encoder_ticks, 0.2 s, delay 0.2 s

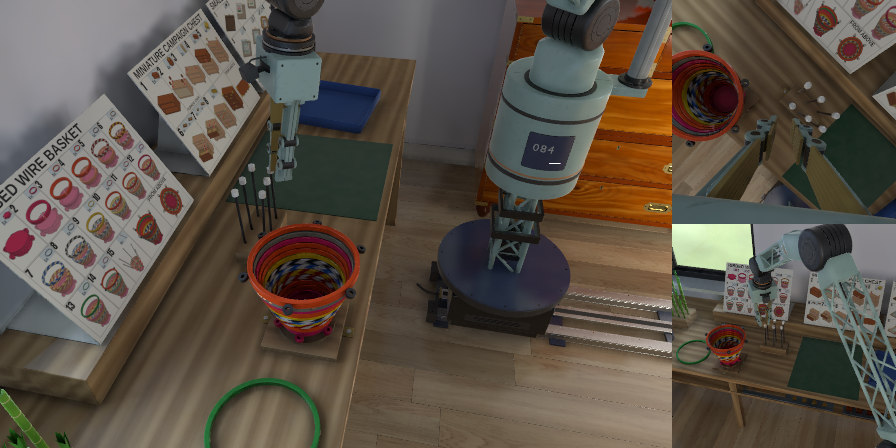R joints 43 40 85 -2 47 13, 686 -624 261, 7 -10 -99, -81 -58 0, 27. Torso joints 161. Base. Camera 1506 -342 859, -74 -15 -66, -20 98 0
2537,2508,3019,2024,2584,2192,27,161,0,0,2048

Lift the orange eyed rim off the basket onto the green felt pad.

2483,2584,2856,2045,2743,2283,27,161,0,0,2048
